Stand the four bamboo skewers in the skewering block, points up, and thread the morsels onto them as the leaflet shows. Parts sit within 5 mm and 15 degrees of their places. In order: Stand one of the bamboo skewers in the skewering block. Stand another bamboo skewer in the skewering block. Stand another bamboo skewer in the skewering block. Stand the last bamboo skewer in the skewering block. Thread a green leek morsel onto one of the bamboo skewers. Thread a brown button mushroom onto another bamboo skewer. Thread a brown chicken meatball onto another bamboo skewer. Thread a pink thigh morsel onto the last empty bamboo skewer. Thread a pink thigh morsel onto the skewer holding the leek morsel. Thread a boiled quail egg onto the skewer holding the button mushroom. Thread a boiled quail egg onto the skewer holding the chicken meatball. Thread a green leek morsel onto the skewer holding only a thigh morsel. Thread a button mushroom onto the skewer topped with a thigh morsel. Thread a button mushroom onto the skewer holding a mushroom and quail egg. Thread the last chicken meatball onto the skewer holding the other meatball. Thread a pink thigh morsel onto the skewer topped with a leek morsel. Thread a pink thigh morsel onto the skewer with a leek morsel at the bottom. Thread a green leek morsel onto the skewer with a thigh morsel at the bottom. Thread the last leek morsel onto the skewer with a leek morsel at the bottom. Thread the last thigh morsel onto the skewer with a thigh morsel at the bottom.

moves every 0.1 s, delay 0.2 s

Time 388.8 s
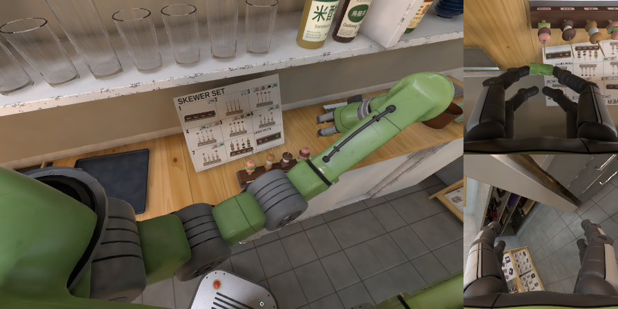C552 R659640220542566438430567524126t518426647i518574647m482574647r482426647e569633232 L574599352487582556402498479032t519524647i518476647m482490643r482510643e522590288 E519552

Lt500491497i500513496m500498500r500502500e496483497
L500499499t500494498i500509498m500494502r500506502
Lt500495498i500507498m500493502r500507502
Lt500495499
hold
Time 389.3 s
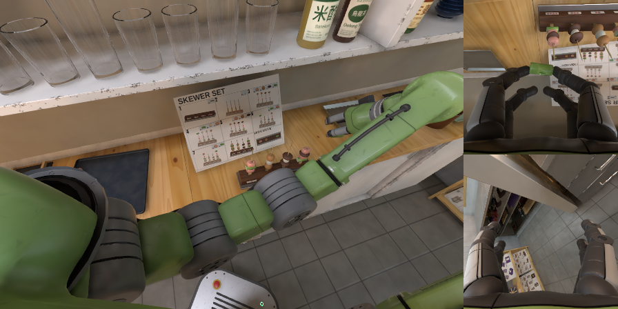C552 R660640220542566438430568524126t518426647i518574647m482574647r482426647e569633232 L579599350489582556402500481032t519524647i518476647m482486644r482514644e525587288 E519552

Li500508498
hold
L497499499
hold
hold
hold
